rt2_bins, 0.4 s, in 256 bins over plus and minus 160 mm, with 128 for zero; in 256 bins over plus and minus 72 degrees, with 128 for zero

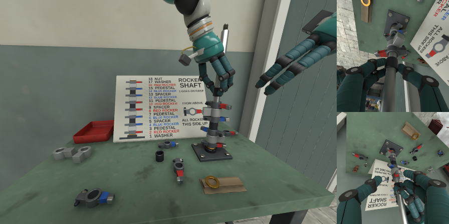R 430 -272 236, 44 41 -80, -57 81 10, 43, tips 0 -31 146, 12 29 146, -12 30 146. L 517 -191 223, 8 -44 -90, 97 26 -4, 18, tips 0 17 145, 12 -20 146, -12 -17 146. Base. Head -6 17. Camera 188 -9 252, 95 -10 -29, -10 -99 0

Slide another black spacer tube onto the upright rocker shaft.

0 128 128 128 128 128 128 167 128 128 128 128 128 128 128 128 128 128 128 117 128 128 128 249 128 128 128 128 128 128 128 128 128 128 128 128 128 128
